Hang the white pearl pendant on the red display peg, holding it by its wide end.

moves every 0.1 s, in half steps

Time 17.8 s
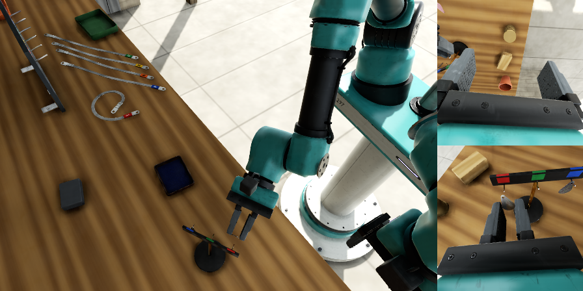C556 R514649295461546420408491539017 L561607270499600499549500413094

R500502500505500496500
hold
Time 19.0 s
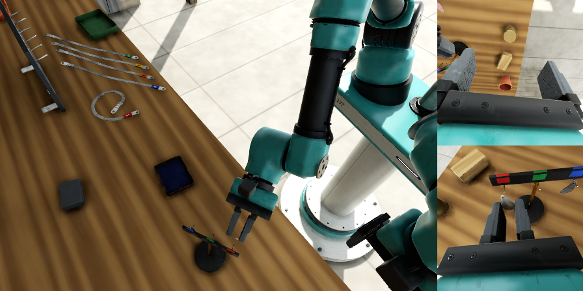C556 R513650294462548421408492539017 L561607270499600499549500413094

R495506491
R496506493
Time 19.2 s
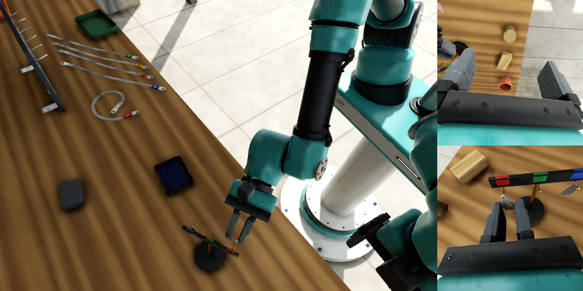C556 R513650293462548421408492539017 L561607270499600499549500413094

R498506494
R499504496
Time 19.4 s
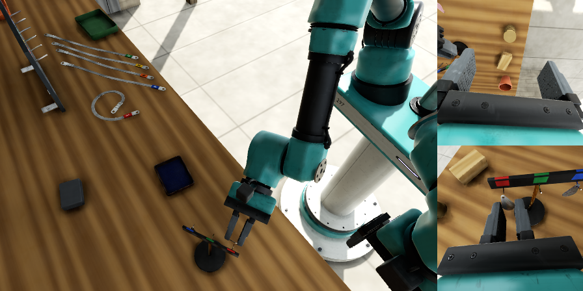C556 R513651293462548421408492539017 L561607270499600499549500413094

R499504496
R497502497
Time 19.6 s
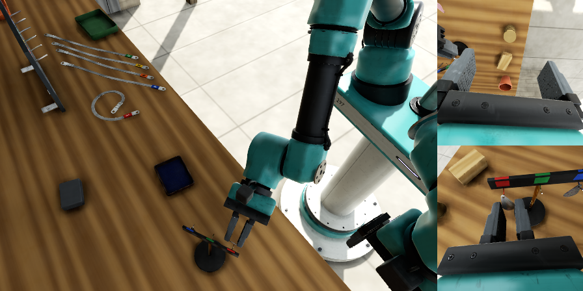C556 R512651293462548421408492539017 L561607270499600499549500413094

R497502497
R497502497
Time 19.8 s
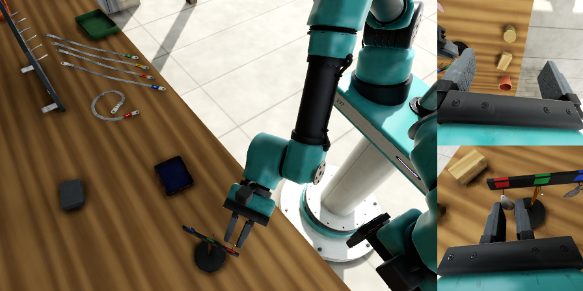C556 R512652292462548421408492539017 L561607270499600499549500413094

R499504496
R499504496
